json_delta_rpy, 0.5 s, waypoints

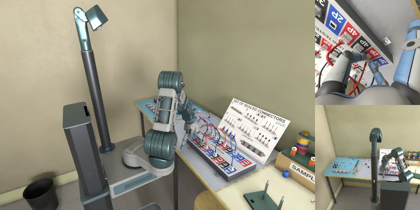R 496 61 69, 40 1 -92, 1 100 2, 15, tips 0 -17 157, 124 0 138, 0 17 157, -126 0 136. Base. Camera -130 -678 731, 39 83 -40, 89 -45 -5

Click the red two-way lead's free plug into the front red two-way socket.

{"arm": {"position": {"x": -4.5, "y": -2.1, "z": 9.8}, "rotation": {"roll": -0.4, "pitch": 3.9, "yaw": -0.1}, "grip": 0.12, "thumb": {"thumb_x": 0.0, "thumb_y": -3.9, "thumb_z": 1.9}, "index": {"index_x": 0.6, "index_y": 0.0, "index_z": -0.4}, "middle": {"middle_x": 0.0, "middle_y": -0.3, "middle_z": 0.0}, "ring": {"ring_x": 3.4, "ring_y": 0.0, "ring_z": 3.3}}, "base": {"forward": -0.2, "left": 0.0, "turn_left": 0.0}}
